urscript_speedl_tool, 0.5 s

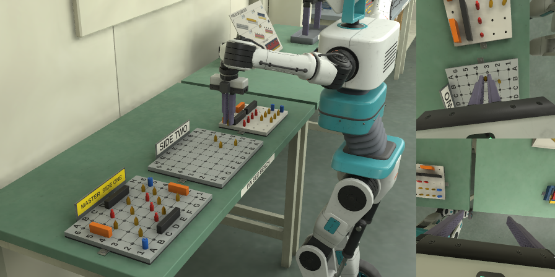R 440 578 2348, 0 100 0, 50 0 87, 128. L 70 785 1833, 0 100 0, 89 0 -45, 10. Base. Camera 856, 0 42 91, 100 1 0

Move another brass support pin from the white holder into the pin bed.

speedl(in_tool([0.000, 0.000, 0.000, 0.00, 0.00, 0.00]), a=5) # right
rq_move(0) # right
speedl(in_tool([-0.190, -0.052, 0.005, 0.00, 0.00, 0.00]), a=5) # left
rq_move(254) # left
set_base([0.000, 0.000, 0.000])
